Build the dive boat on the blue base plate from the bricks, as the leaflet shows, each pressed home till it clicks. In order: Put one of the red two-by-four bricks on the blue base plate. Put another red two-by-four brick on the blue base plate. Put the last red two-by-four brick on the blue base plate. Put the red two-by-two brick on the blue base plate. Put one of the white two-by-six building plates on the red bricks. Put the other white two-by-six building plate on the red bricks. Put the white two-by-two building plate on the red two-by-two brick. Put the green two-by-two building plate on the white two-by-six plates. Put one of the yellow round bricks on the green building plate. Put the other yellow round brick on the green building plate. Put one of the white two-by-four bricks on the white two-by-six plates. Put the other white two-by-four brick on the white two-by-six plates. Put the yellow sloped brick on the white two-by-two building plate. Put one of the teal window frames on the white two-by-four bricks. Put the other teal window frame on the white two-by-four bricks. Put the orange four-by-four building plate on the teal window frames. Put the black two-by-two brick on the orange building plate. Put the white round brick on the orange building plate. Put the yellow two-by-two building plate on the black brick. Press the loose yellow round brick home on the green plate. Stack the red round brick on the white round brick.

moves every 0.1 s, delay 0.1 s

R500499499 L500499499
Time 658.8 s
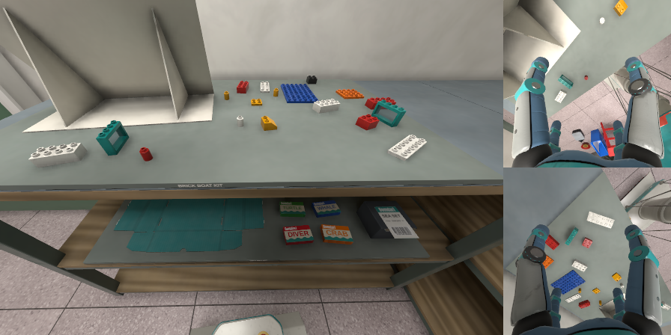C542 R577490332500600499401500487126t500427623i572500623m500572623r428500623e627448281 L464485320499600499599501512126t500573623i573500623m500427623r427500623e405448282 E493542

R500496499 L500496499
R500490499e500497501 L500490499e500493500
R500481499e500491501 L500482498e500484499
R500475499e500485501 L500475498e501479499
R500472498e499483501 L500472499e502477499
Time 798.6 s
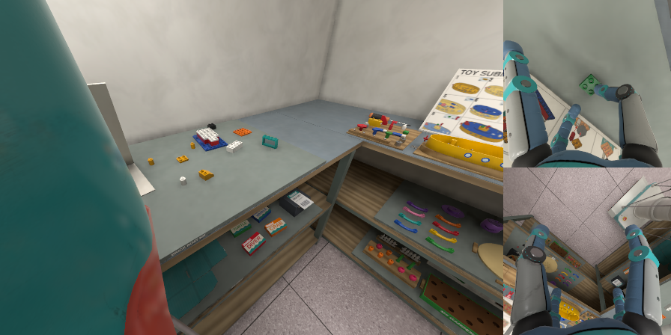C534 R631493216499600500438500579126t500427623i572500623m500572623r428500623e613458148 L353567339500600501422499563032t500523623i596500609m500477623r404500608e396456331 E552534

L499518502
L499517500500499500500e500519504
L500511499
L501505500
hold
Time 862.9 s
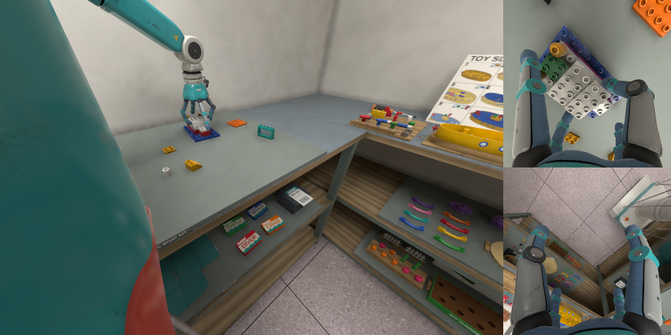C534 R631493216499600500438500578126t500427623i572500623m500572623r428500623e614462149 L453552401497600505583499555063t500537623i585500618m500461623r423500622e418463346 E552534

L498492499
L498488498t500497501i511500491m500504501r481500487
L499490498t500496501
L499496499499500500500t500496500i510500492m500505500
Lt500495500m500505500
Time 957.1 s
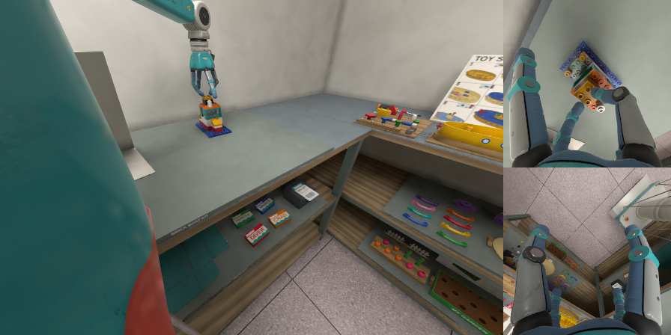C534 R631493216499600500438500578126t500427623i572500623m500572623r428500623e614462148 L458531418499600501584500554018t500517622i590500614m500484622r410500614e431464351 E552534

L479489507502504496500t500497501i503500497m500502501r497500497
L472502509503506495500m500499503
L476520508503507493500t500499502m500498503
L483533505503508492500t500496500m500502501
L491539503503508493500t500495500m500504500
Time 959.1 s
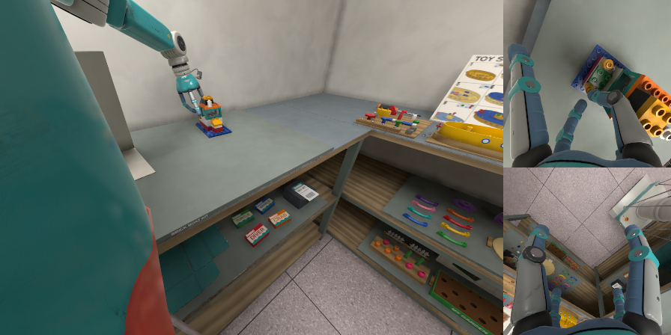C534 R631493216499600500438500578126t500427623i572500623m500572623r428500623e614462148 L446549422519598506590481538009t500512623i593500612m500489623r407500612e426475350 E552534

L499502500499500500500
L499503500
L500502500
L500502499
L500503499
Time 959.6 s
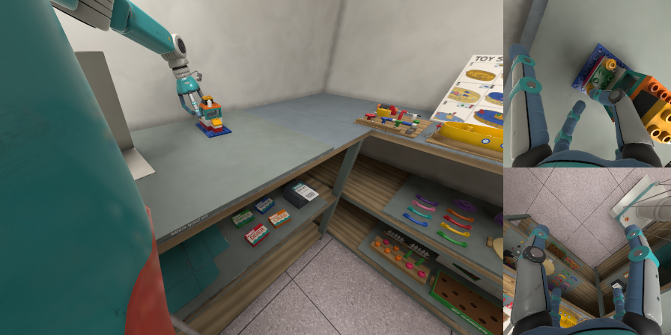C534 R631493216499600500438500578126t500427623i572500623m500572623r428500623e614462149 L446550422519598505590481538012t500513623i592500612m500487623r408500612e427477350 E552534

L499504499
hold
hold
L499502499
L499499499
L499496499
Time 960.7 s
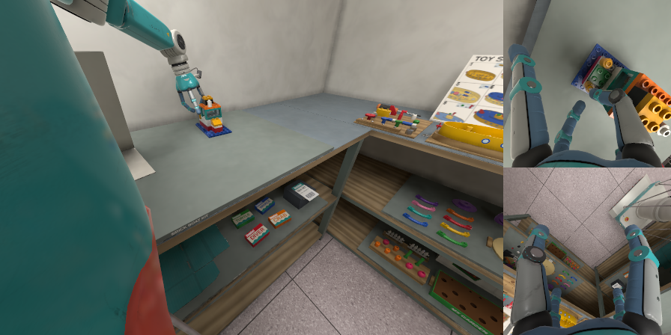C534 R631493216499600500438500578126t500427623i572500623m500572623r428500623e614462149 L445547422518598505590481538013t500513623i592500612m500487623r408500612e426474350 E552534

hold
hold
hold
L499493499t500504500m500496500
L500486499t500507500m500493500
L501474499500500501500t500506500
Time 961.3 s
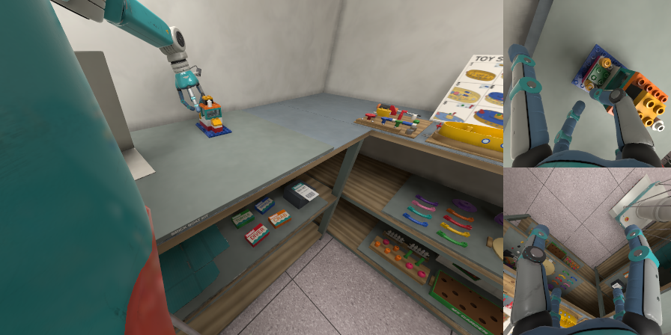C534 R631493216499600500438500578126t500427623i572500623m500572623r428500623e614462148 L446544421518598505590481538019t500517623i592500612m500484623r408500612e425472349 E552534

L503465498
L508461495500500502500
L513463492
L519470489499500502500
L525478487
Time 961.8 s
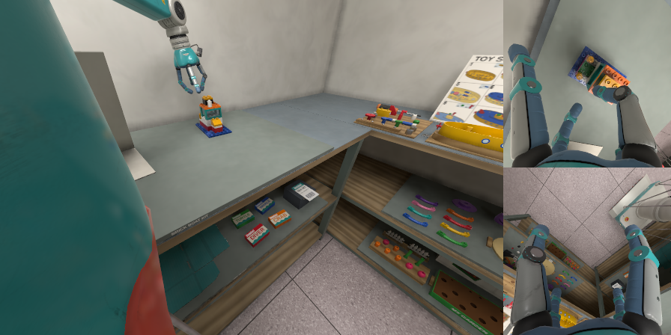C534 R631493216499600500438500578126t500427623i572500623m500572623r428500623e614462149 L451526419515599505591484538026t500520623i592500612m500480623r408500612e421462348 E552534

L533489484499499502500
L538499479499500503500
L542508473499500503500
L542514468499500503500
L539517463499500503500e506497502
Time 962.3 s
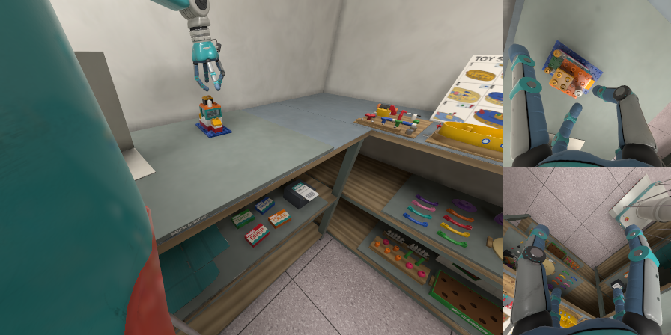C534 R631493216499600500438500578126t500427623i572500623m500572623r428500623e614462148 L469526408510599504592489539026t500520623i592500612m500480623r408500612e422459347 E552534

L534517458499500503500e504496501
L529516453499500503500e501498500
L524517450498499503500e501503501
L521516448498499503500e501504501
L518516448499500503500e502502501
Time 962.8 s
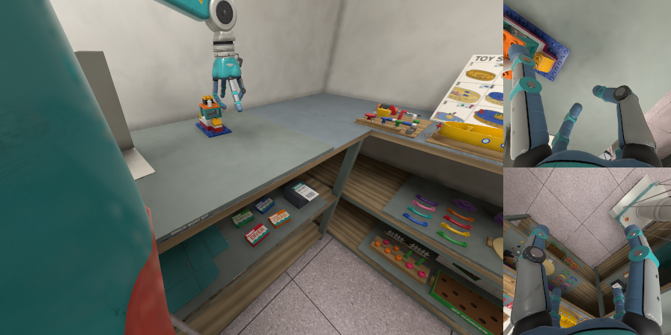C534 R631493216499600500438500578126t500427623i572500623m500572623r428500623e614462149 L485536384504600501592496539026t500520623i592500612m500480623r408500612e424459348 E552534

L514514453499500502500
L510510461499500501500
L506507473499500501500
L503504483
L501502492
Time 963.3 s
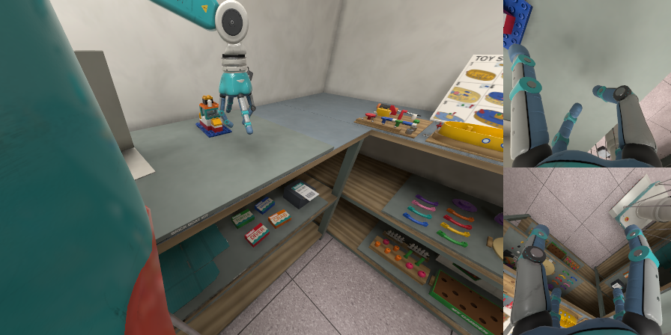C534 R631493216499600500438500578126t500427623i572500623m500572623r428500623e614462149 L491542363500600500592499539026t500520623i592500612m500480623r408500612e425460349 E552534

L500500497
hold
hold
B499500500
B491500497
B477500492
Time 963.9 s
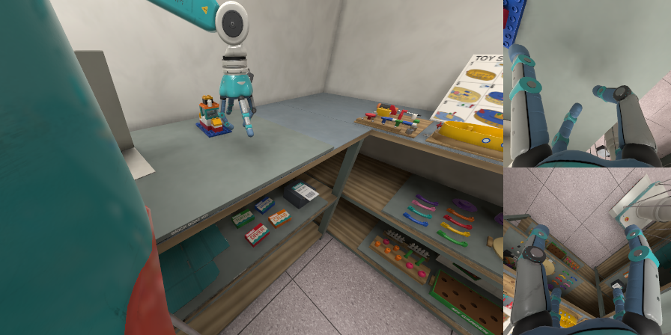C535 R631493216499600499438500578126t500427623i572500623m500572623r428500623e613462148 L491543362500600500592500539026t500520623i592500612m500480623r408500612e424460348 E552534

B463500486
B452500482
B447500479
B448500478
B454499479
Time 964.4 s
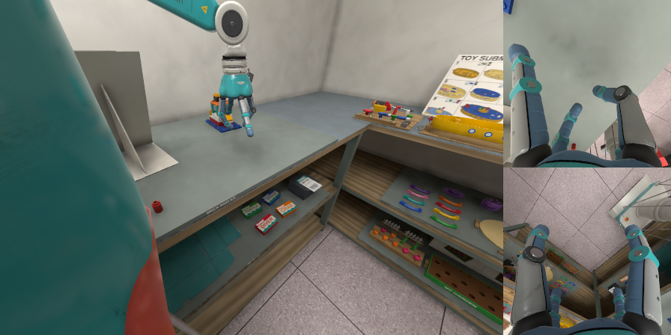C534 R631493215499600500438500578126t500427623i572500623m500572623r428500623e614462148 L491542362500600500592500539026t500520623i592500612m500480623r408500612e425460349 E552534

B466499482
B482498485
B488499490
B480499499
B467499506
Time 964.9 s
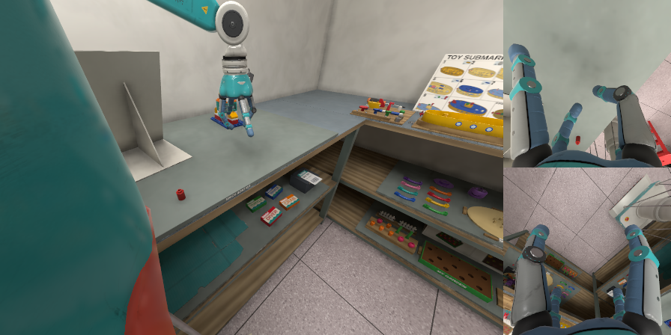C535 R631494216499600500438500578126t500427623i572500623m500572623r428500623e614462148 L491543362500600500592500539026t500520623i592500612m500480623r408500612e425460349 E552534

B455499509
B448500510
B448500512
B453500514
B464501512
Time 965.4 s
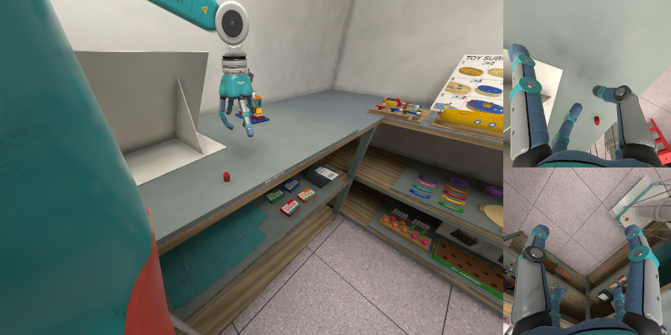C534 R631493216499600500438500578126t500427623i572500623m500572623r428500623e614462148 L491542362500600500592500539026t500520623i592500612m500480623r408500612e425460349 E552534

B479501508
hold
hold
L502500502
hold
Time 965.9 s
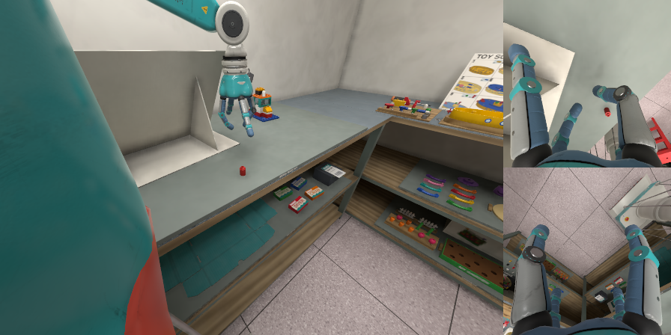C535 R631493216499600499438500578126t500427623i572500623m500572623r428500623e613462148 L491543362500600500592500539026t500520623i592500612m500480623r408500612e425460348 E552534

hold
hold
hold
hold
hold
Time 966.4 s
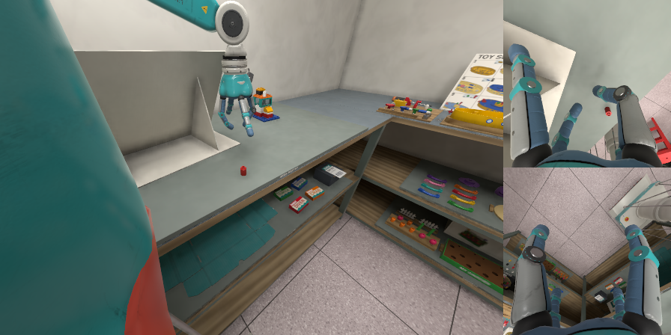C535 R631493216499600500438500578126t500427623i572500623m500572623r428500623e614462148 L491542362500600500592500539026t500520623i592500612m500480623r408500612e425460349 E552534

L500500495 B500500500
L501503489
L503507480
L504510471500499500500
L506513461
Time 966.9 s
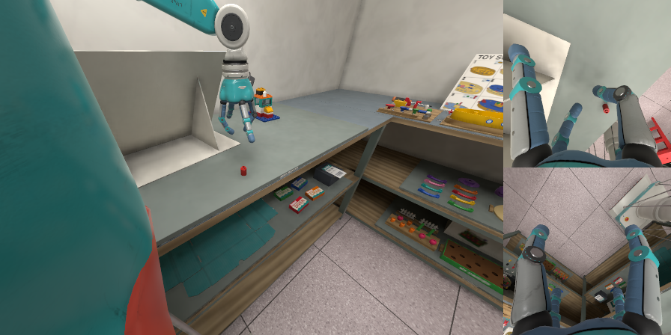C534 R631493216499600500438500578126t500427623i572500623m500572623r428500623e614462149 L492545356500600500592500539026t500520623i592500612m500480623r408500612e426461349 E552534

L507516456500499500500
L506515459500499500500
L505512466
L503508476
L501505485
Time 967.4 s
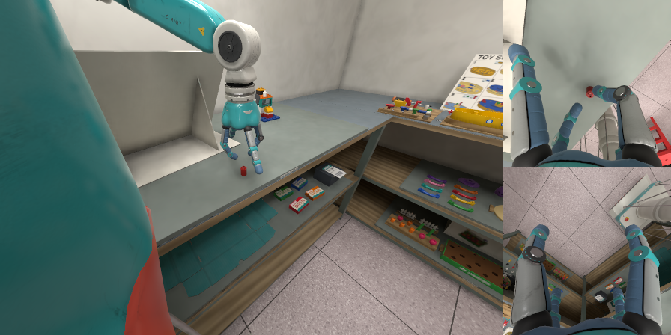C534 R631493216499600500438500578126t500427623i572500623m500572623r428500623e614462149 L495552335500600500591500541026t500520623i592500612m500480623r408500612e431468351 E552534

L500501492
hold
hold
hold
L500502502500499500500
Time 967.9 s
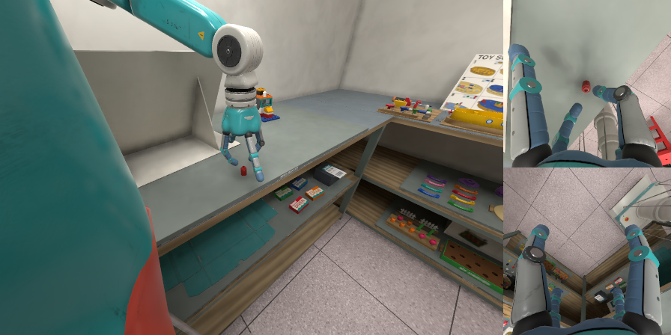C534 R631493216499600500438500578126t500427623i572500623m500572623r428500623e614462149 L495553333500600500591500541026t500520623i592500612m500480623r408500612e432469352 E552534

L500506503
L499511502
L499514501
L499513500
L500509500
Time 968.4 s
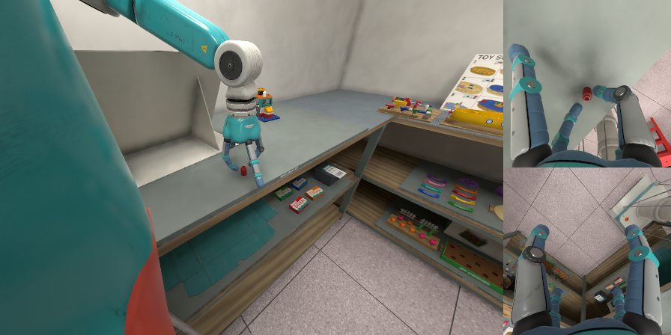C534 R631493216499600500438500578126t500427623i572500623m500572623r428500623e614462149 L495559334500600500591500541026t500520623i592500612m500480623r408500612e433471352 E552534

hold
hold
L499499500
Lt500495500m500505500
hold
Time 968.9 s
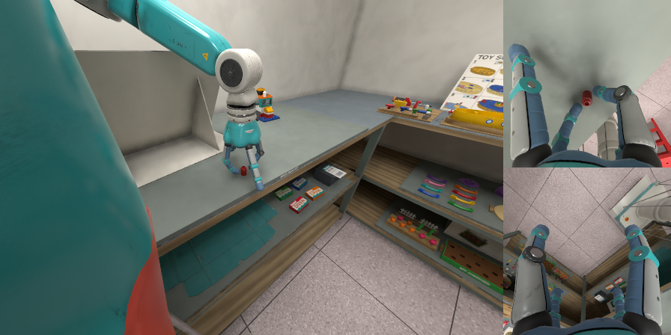C534 R631493216499600500438500578126t500427623i572500623m500572623r428500623e614462149 L495560335500600500591500542025t500519623i592500612m500481623r408500612e433473352 E552534

Lt500495500m500505500
Lt500495500m500505500
Lt500495500m500505500
Lt500495500m500505500
Lt500498499m500503499
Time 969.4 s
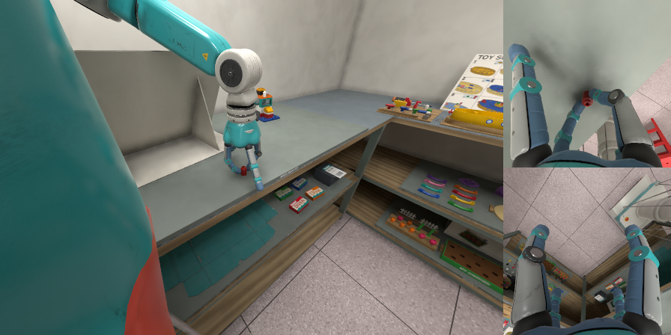C534 R631493216499600500438500578126t500427623i572500623m500572623r428500623e614462149 L495560335500600500591500542013t500513624i592500612m500486624r408500612e433473352 E552534

Lt500495496i502500498m500508495r498500498
Lt500494496i499500501m500510494r501500501
Lt500493497i497500502m500510495r503500502
L500495499i497500502r503500502
L500488499i497500502r503500502
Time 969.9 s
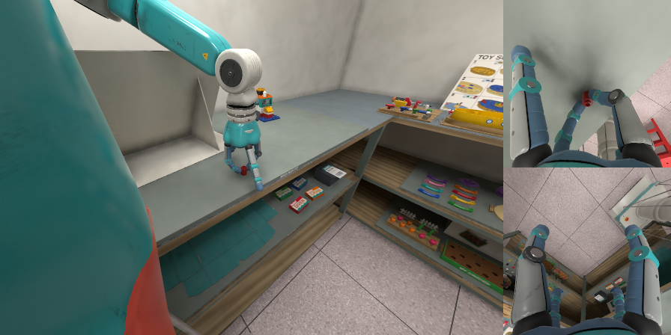C534 R631493216499600500438500578126t500427623i572500623m500572623r428500623e614462148 L495560334500600500591500542011t500512623i589500614m500487623r411500614e433473352 E552534

L500485500i495500503r505500503
L499487500i495500504r506500504e499490500
L499491500
Li496500502r505500503
L499498499i501500499r503500501
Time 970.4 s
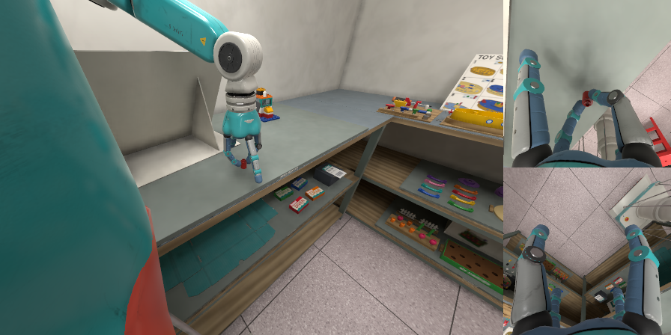C534 R631493216499600500438500578126t500427623i572500623m500572623r428500623e614462149 L495555335500600500591500542011t500512623i584500618m500487623r417500619e433469352 E552534

hold
Li499500500r502500501
B504500501
B515500504
L501499501i496500502 B530500508
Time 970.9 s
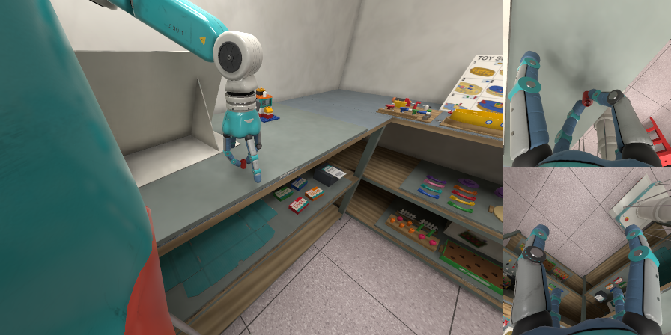C534 R631493216500600500438500579126t500427623i572500623m500572623r428500623e614462148 L496555335500600500591500541011t500512623i582500619m500487623r420500620e433469352 E552534

B543500512
B551500515
B553500516
B549501514
B539501508
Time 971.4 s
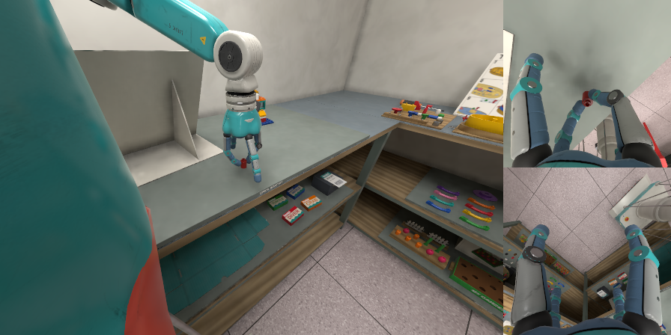C535 R631493216499600500438500578126t500427623i572500623m500572623r428500623e614462148 L495555335500600500591500542011t500512623i579500620m500487623r421500620e432469351 E552534

B525502502
B513502496
B515502493
B528502490
B541502486
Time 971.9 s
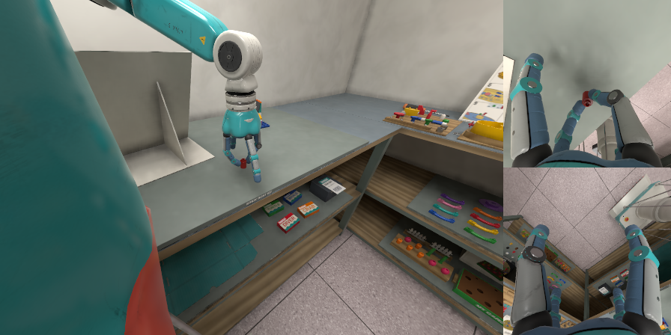C534 R631492215500600500438500579126t500427623i572500623m500572623r428500623e615462149 L496554335501600501591499541011t500512623i579500620m500487623r421500620e434469353 E552534

B549501480
B553500475
B550499476
R498498498 B542498481
B529498487
